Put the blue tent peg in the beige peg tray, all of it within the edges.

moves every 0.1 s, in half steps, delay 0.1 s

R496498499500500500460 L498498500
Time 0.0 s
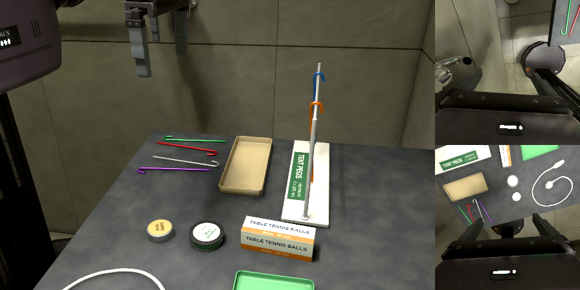C529 R479549407500600500461500408110e406473383 L459573557500600500461500408110e459483486

R500502500500498498460
R508508502501494496460
R521518506501486494500
R536530513500478490500
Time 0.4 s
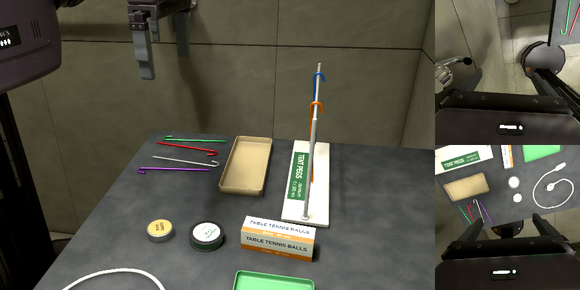C529 R481550407502600500464501407106e406474382 L459573557500600500461500408110e459483486

R545538519501472486460
R550540524504470482460
R553540529504468480469e531538490
R553540531504468480500 L496498497
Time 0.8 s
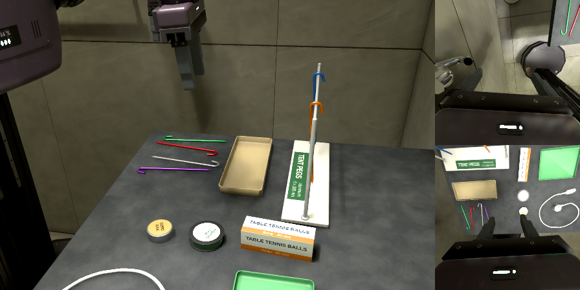C529 R492559412512599503485505401048e411478382 L459573558500600500461500408110e459483486

R554540535504470478500
R553538539505472476500
R552536545505472475500
R552534547505474475500
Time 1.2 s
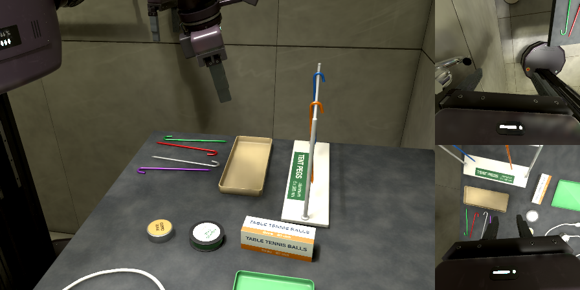C529 R505568421526596511510508401039e417486381 L459573557500600500461500408110e459483486

R552532547506476473500
R551530551508476471500e520532504
R548526555508478471500
R548524555508480469500
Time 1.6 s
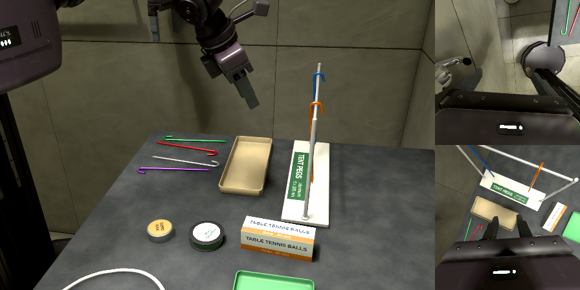C529 R517576432542588521530509405039e422493381 L459573557500600500461500408110e459483486

R548520555509482467500
R546516554509486465500
R544512554509490465500e520540510
R541508551509492463500e522540515
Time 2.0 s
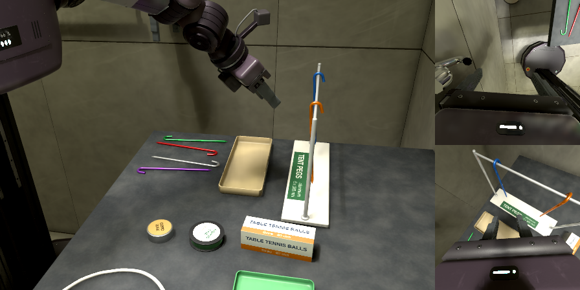C529 R528581444559574532543505410039e426502382 L459573557500600500461500408110e459483486

R538506546509496463500
R536504542509500463500
R534500533509506463500
R530500524509510465500
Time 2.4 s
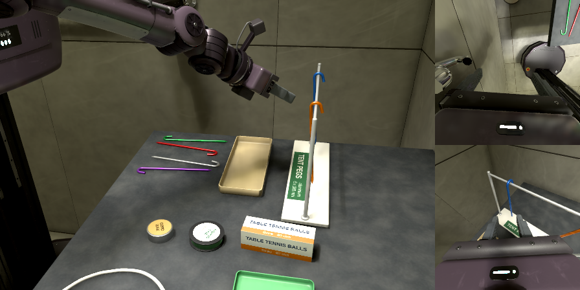C529 R537582455576553538545499411039e430511385 L459573557500600500461500408110e459483486

R524498513508512469500e513540519
R515500505507514475500e510530520
R508500502506512483500
R502500498504508491500
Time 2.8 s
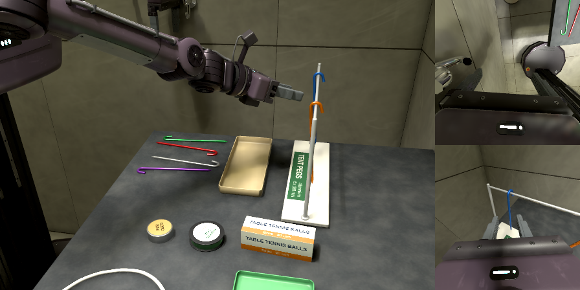C529 R542583458588534532536495407039e433519388 L459573557500600500461500408110e459483486

R500498498503504495500
R498498498500502498500
hold
hold
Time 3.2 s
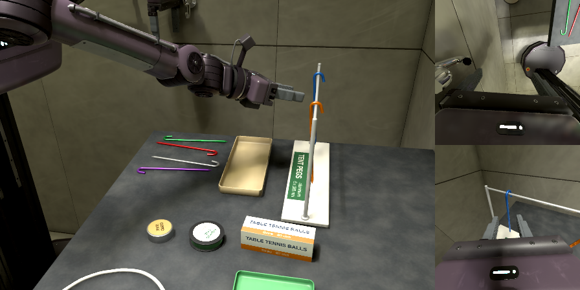C529 R543583457590531530533495406039e433521389 L459573557500600500461500408110e459483486

hold
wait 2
R495496497
hold
L496498499
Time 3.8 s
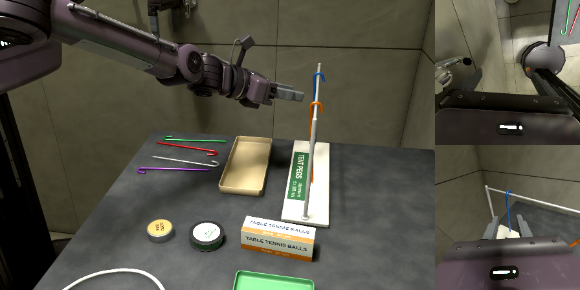C529 R543583457590531530533495406039e433521389 L459573557500600500461500408110e459483486

hold
hold
R505502503
R517506507e507530516
R529510510500500498500e508544522
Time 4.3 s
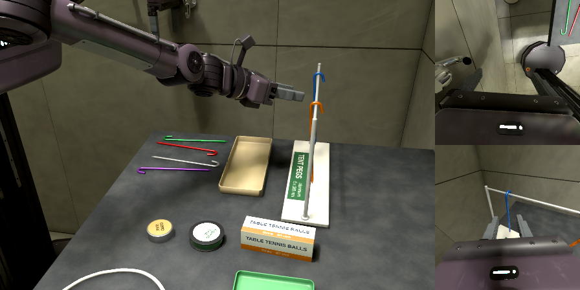C529 R543583457590531530533495406039e433521390 L459573557500600500461500408110e459483486

R537514509e507546534
R538512514e508550540
R535508511e504546540
R521508506
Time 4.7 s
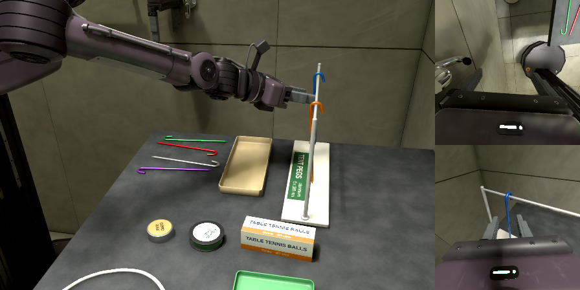C529 R552586460590531530533495406039e435531396 L459573557500600500461500408110e459483486

R511504504
hold
hold
hold
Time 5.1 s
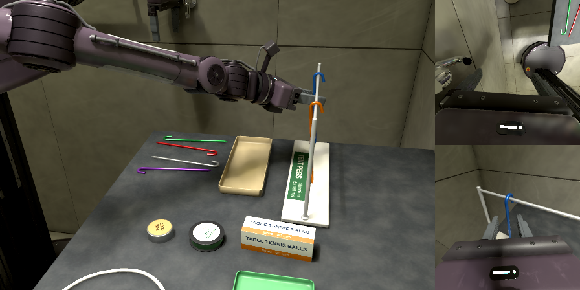C529 R556588461590531530533495406039e435535400 L459573557500600500461500408110e459483486

hold
R498498500500500500461
hold
hold
hold
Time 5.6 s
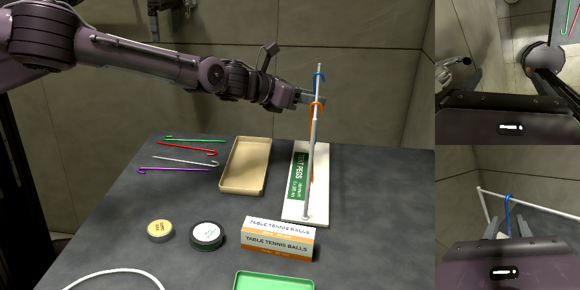C529 R556588462590531530533495406039e435535400 L459573557500600500461500408110e459483486

hold
R496496497
hold
hold
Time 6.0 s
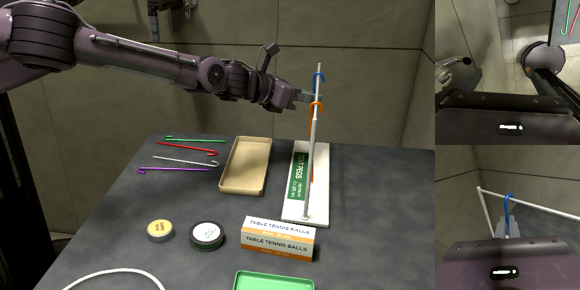C529 R556588461590531530533495406005e435535400 L459573557500600500461500408110e459483486

hold
hold
R496490499
R494480499
R492466498
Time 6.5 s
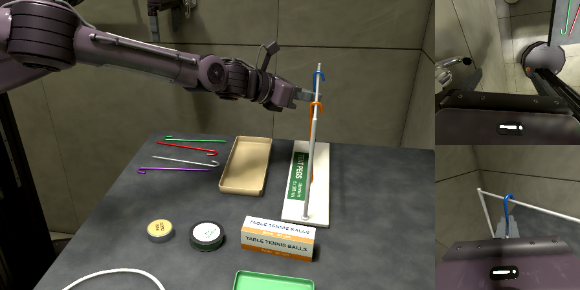C529 R556586461590531530533495406004e435534400 L459573557500600500461500408110e459483486

R490458500
R481458502
R470466506502500500500
R466480505509502508500e498480481
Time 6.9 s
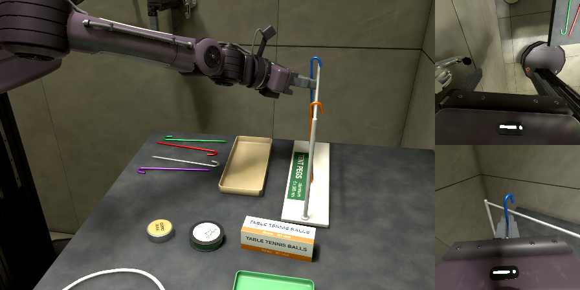C529 R553578462590531530533495406004e435529396 L459573557500600500461500408110e459483486

R464496505515506515500
R465502503521508518500
R467506500524510521500
R470506498526510524500
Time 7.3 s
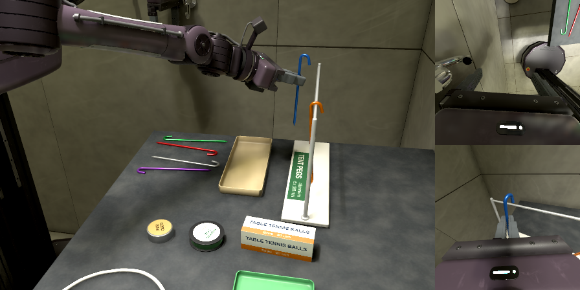C529 R546577463588537530528511405004e434526390 L459573557500600500461500408110e459483486

R470508496523512525500e496510487
R471510494523514525500e498506489
R471510494524514523500
R471510492524514523500
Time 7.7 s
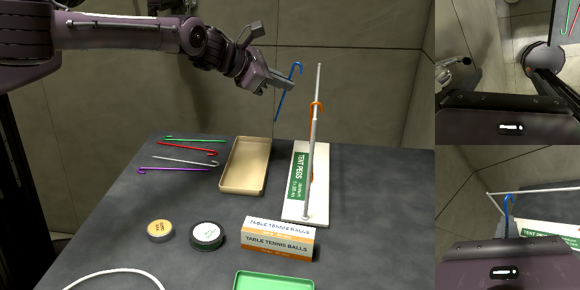C529 R539580462583548530514533407004e432528386 L459573557500600500461500408110e459483486

R472512488522514523500
R472514488522516523500
R472516488522516525500
R472518488522516525500e497512495
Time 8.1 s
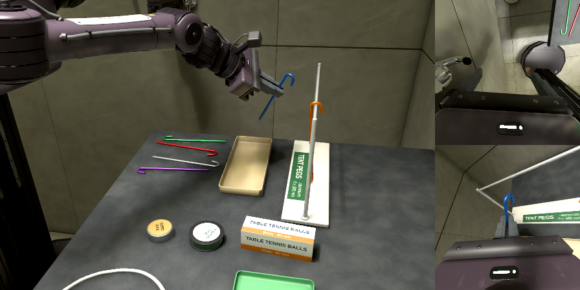C529 R534583460577557529496550414004e431532382 L459573557500600500461500408110e459483486

R474518487520518522500e497510495
R474518487520520522500e496526499
R474520487520520524500e494544501
R475522485518520524500e491556504
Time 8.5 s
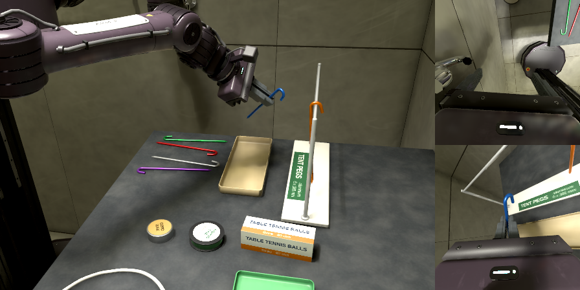C529 R528588457569566529474561425004e430537380 L459573557500600500461500408110e459483486

R477524483518520524500e488562508
R479524483518522522500e489558514
R478524485516522522500e490552518
R478524485516522524500e491550525
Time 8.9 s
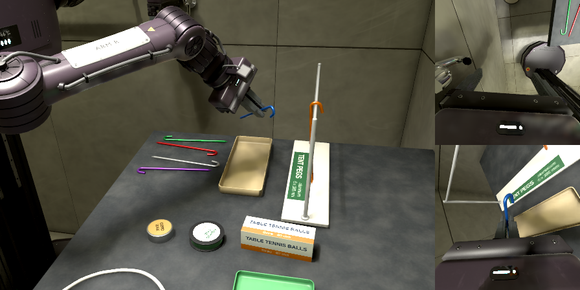C529 R523593454561574528451563440004e427549381 L459573557500600500461500408110e459483486

R478526485516524524500e490548529
R480528486514524521500e489546533
R482528488514524521500e491542537
R484528489514524523500e492536539
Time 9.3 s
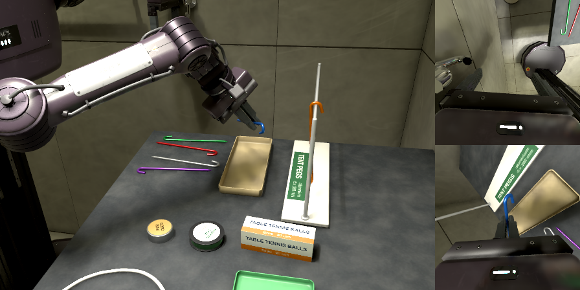C529 R519600451553581527431559458004e424561387 L459573557500600500461500408110e459483486

R484530489512526523500e493530544
R486530489510526522500e493528544
R488530489510526520500e493524544
R487532491510526520500e495518544
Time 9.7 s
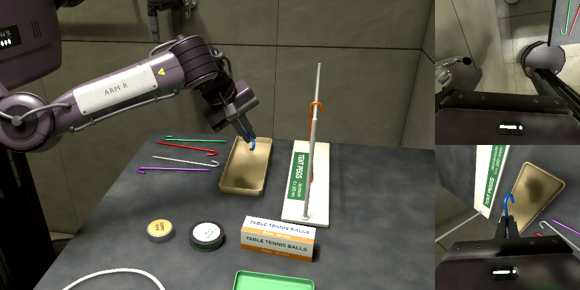C529 R517607448543587525415548479004e422568396 L459573557500600500461500408110e459483486

R489532494510526522500e496512542
R491530496508524520500e498508538
R493526496505522515500e498506530
R495518497502516511500
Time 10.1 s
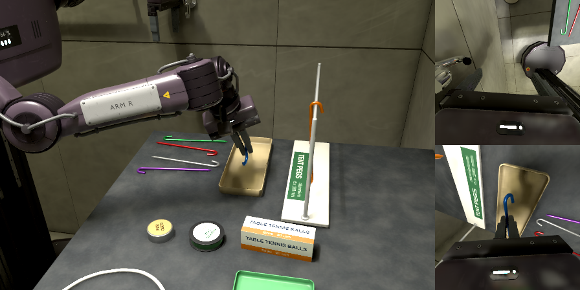C529 R515614447533591524406534499004e421572405 L459573557500600500461500408110e459483486

R496508499501508506500
R496502499502504502500
hold
hold
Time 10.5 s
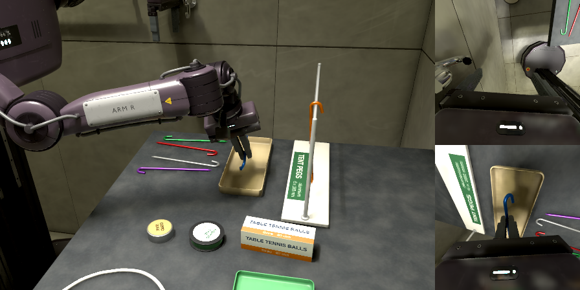C529 R514617447530592523405530505004e421572408 L459573557500600500461500408110e459483486

hold
R498504498
R499510496
R499518496e494508501
R498524498e491512504
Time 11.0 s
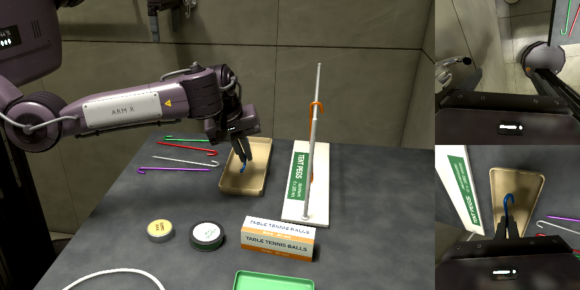C529 R515618447530592523405530505004e421573407 L459573557500600500461500408110e459483486

R498524500
R498520500500502498500
R496514499
R496506499
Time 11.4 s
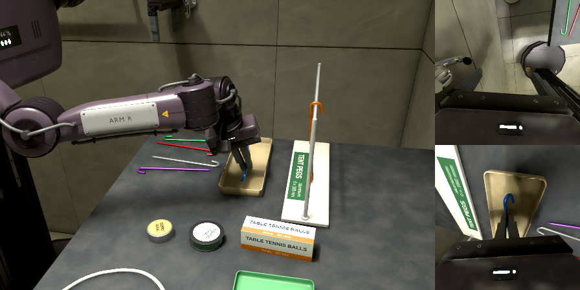C529 R515624447531592523405530506004e419575408 L459573557500600500461500408110e459483486

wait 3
R498498500500500500515
hold
R496498499
hold
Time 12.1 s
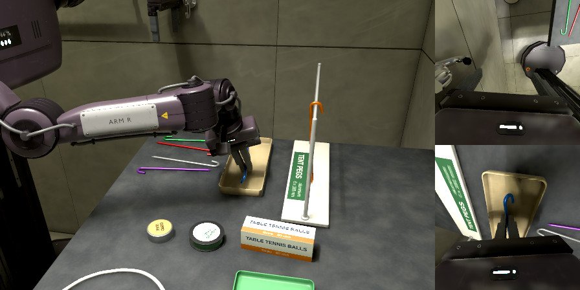C529 R515625447531592523405530506004e418575407 L459573557500600500461500408110e459483486

hold
hold
R498492500
R496480497
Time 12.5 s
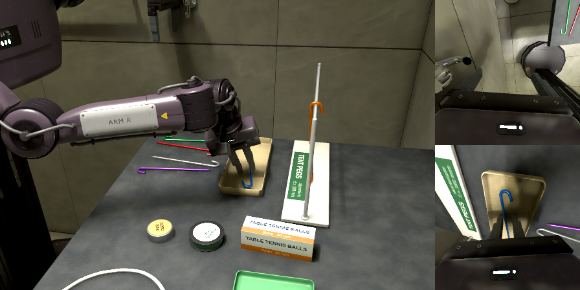C529 R515625447531592523405530506019e418576407 L459573557500600500461500408110e459483486

R495462495497500495500
R493442494494500491500
R491428492491500486500
R493424493489500484500
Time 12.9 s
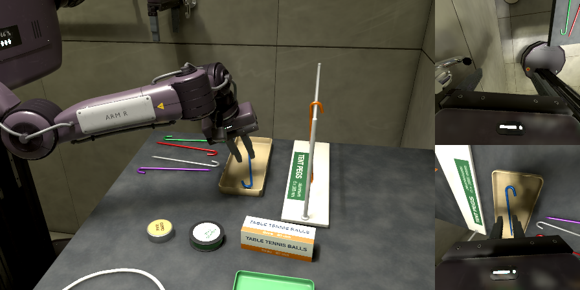C529 R514615446536591520407535505019e418576408 L459573557500600500461500408110e459483486

R495436493489500484500e501500496
R495456495492500488500e503496495
R497474495
R498488498498500498500
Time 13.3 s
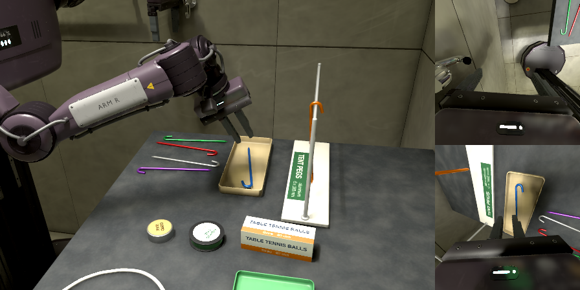C529 R514603444545588514411545502019e417578408 L459573557500600500461500408110e459483486

hold
hold
hold
hold
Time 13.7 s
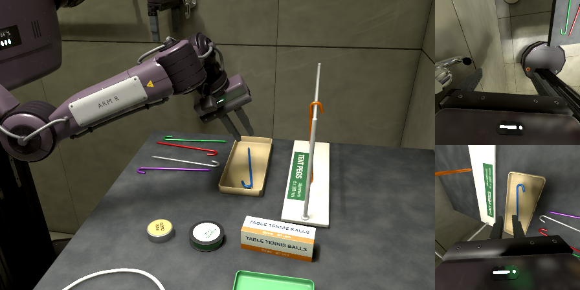C529 R514602444546588513411546502019e417578408 L459573557500600500461500408110e459483486

hold
hold
R496498499
hold
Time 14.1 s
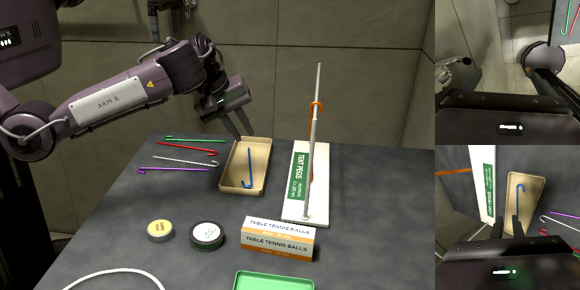C529 R514602444546588513411546502019e417578408 L459573557500600500461500408110e459483486

hold
hold
hold
hold
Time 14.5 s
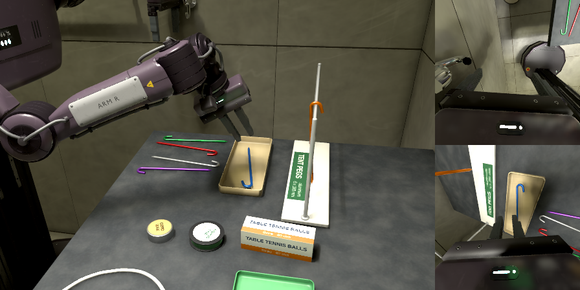C529 R514602444546588513411546502019e417578408 L459573557500600500461500408110e459483486

done
